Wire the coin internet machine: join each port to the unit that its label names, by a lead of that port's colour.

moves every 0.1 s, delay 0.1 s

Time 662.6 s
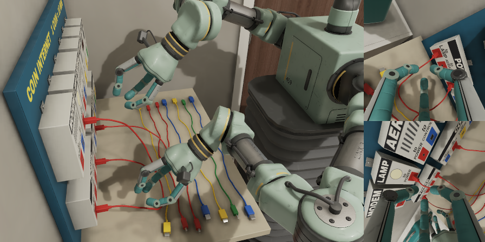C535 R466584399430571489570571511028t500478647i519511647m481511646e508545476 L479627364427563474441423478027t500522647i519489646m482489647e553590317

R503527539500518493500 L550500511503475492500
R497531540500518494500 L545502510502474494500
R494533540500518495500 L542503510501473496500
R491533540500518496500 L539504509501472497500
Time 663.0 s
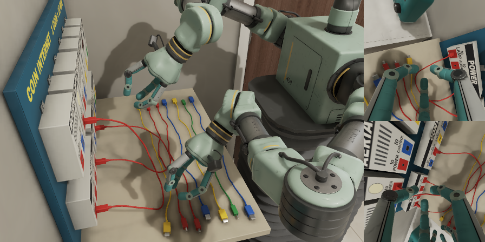C535 R468591410434575502575566499028t500478647i519511647m481511646e508543479 L495628368441572463440431460027t500522647i519489646m482489647e546580322

R490533538500517497500 L537505509501472498500
R489532536499516497500 L534505508501472498500
R488530533499515498500 L529505507501474498500
R488527530500514499500 L524505506501475499500
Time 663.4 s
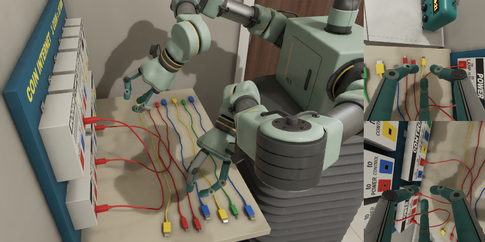C535 R465601421439578513576563485028t500478647i519511647m481511646e506546484 L506630370455574450451433444027t500522647i519489646m482489647e537565333

R488523526500512500500 L518505505501478499500e486487525
R489520522500510500500 L514505504501481499500
R493513516500507500500
L505501502500493500500
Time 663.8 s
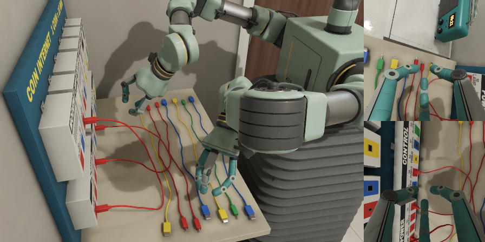C535 R461610430442578521574562474028t500478647i519511647m481511646e504549486 L513632371469575442465434433027t500522647i519489646m482489647e532559342

L503499502500497500500
hold
R501499501
hold
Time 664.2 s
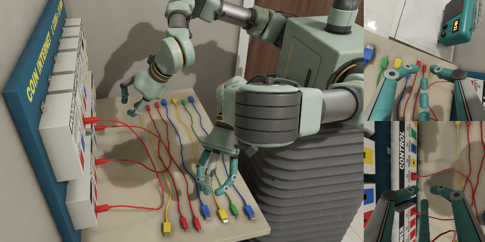C535 R460611432442579523573562472028t500478647i519511647m481511646e503550487 L514632371473576440469435431027t500522647i519489646m482489647e531558344

L500499501
hold
hold
R501499500
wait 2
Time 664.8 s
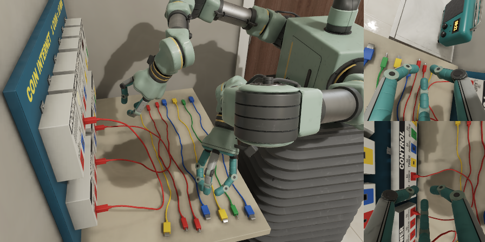C535 R460612432442579523573562472028t500478647i519511647m481511646e503550487 L514632371473576440469435431027t500522647i519489646m482489647e531558344

hold
B500501499
B499506490
B498515473
B496526454
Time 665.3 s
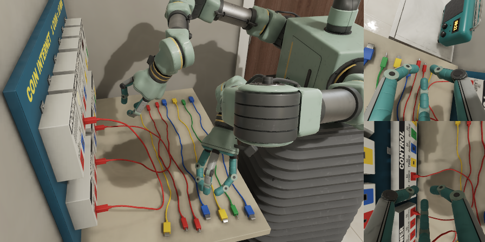C535 R460612432443579523573562471028t500478647i519511647m481511646e504550487 L514632372473576440468435431027t500522647i519489646m482489647e530558343

B496535440
B495539435
R502498497 B496537437
B496531447
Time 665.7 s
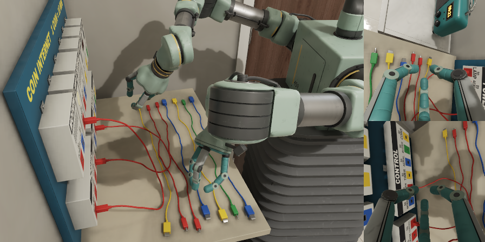C535 R463612443447578531568562461028t500478647i519511647m481511646e514550490 L507632375464576445459435437027t500522647i519489646m482489647e519558344

B497521463
B499510483
hold
hold
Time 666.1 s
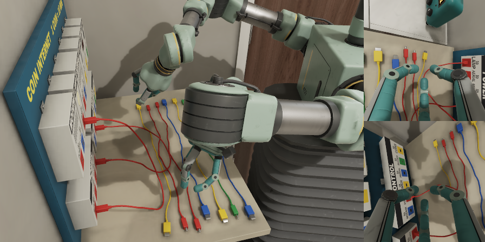C535 R466612448450578537563562454028t500478647i519511647m481511646e522550491 L502633376459576450452435441027t500522647i519489646m482489647e511558346

hold
hold
hold
hold
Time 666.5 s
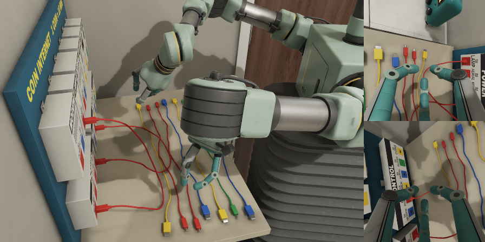C535 R465612450450579537563562453028t500478647i519511647m481511646e522550491 L502632377459576449452435442027t500522647i519489646m482489647e511558345

hold
hold
R499505508500503500500 L502500501500495500500
R497511515500506501500 L504502501500490500500
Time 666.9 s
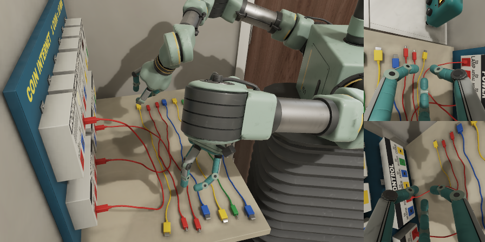C535 R465612449450578537563562454028t500478647i519511647m481511646e522550491 L502632377459576450452435441027t500522647i519489646m482489647e511558345

R494519524501510501500 L506504501500484500500
R491524531501513502500 L506505501500479500500
R489528536502516502500 L506506502499476501500
R488530539502518503500 L506507502499474501500
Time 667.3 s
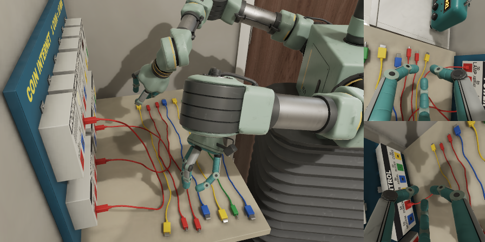C535 R464616454453578541559563449028t500478647i519511647m481511646e521553492 L503634376465576445460435436027t500522647i519489646m482489647e510557349

R488531541503519503500 L505507503498474501500e495502519
R489531541503519503500 L504507503498473501500
R491531541504519503500 L500506504498473501500
R492531540504519503500 L496507503498473500500
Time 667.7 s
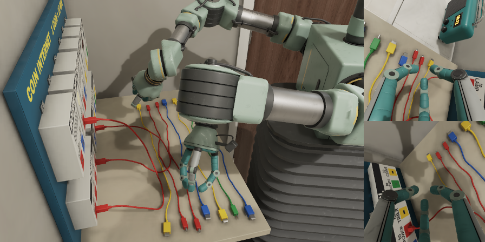C535 R460626466460576551547565441028t500478647i519511647m481511646e520559493 L505636377481575436478434428027t500522647i519489646m482489647e509556355

R494531539504518503500 L488507503497474500500
R495530537503517502500 L481508501497474500500
R496529534503516502500 L473510497497475500500
R496527531502515501500 L467512493497477500500
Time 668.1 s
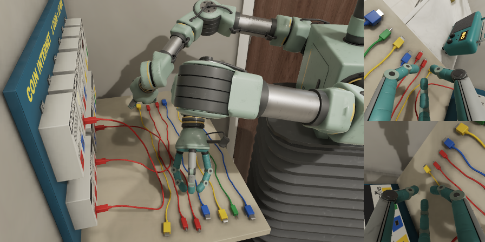C535 R458635478468572561533569436028t500478647i519511647m481511646e518566493 L502639377499573431499431427027t500522647i519489646m482489647e508557359

R497525526502513501500 L463515488497481500500
R498521521501512501500 L463516485498486500500e494529501
R499517516501510501500 L467516484
R500513511500508500500 L474514485500496501500
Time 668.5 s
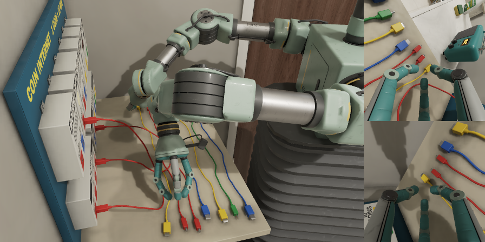C535 R456643487477571567523571433028t500478647i519511647m481511646e517573492 L492643375515571431514429431027t500522647i519489646m482489647e507562361

R500507506500505500500 L483509489
R501503503 L492505494
hold
hold
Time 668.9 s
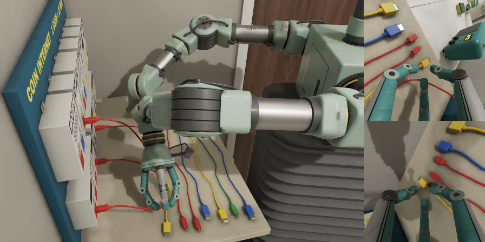C535 R456647490482571568518571432028t500478647i519511647m481511646e517577491 L485647371517571431517429431027t500522647i519489646m482489647e506568359

hold
R500502508 L504503494500508500500
R498506515 L506507486500515500500
R497509522500501500500 L508511480500518500500
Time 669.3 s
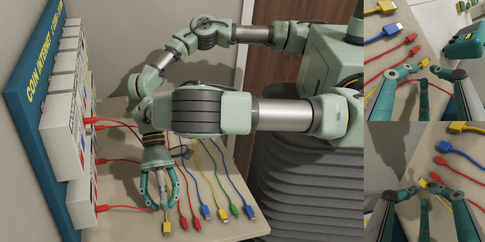C535 R456647491482571568518571432028t500478647i519511647m481511646e517577491 L485647370515571431515429431027t500522647i519489646m482489647e506568359

R496510523 L508512478500516500500
R497509520 L506510481500511500500
R497507516 L503508485
R496505509 L500506491
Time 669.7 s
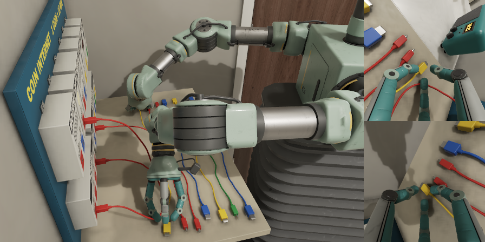C535 R454651497483571569518571431028t500478647i519511647m481511646e517580494 L487651364504571429504429430027t500522647i519489646m482489647e507570351

R494504504 L498505495
R492504500 L496504498
R491504498 L494503499
R493505498 L495503500
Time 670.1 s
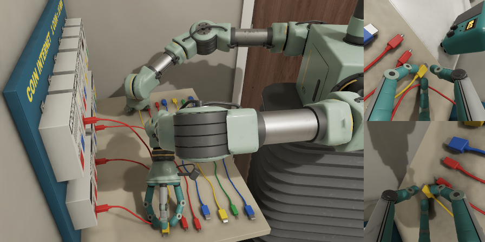C535 R452652498483571569518571431028t500478647i519510646m481511646e517582494 L486653362503571429503429429027t500522647i519489646m482489647e507572349

R496506499t500505500i497499500m503498500 L497503500t500496500i497502500m504502500
R500507500i500501500m504497500 L500504501t500495500i496502500m504503500
R503507501t500505500 L503505501t500495500i496502500m504502500
Rt500505500m504498501 Lt500495500i498500500m502500500
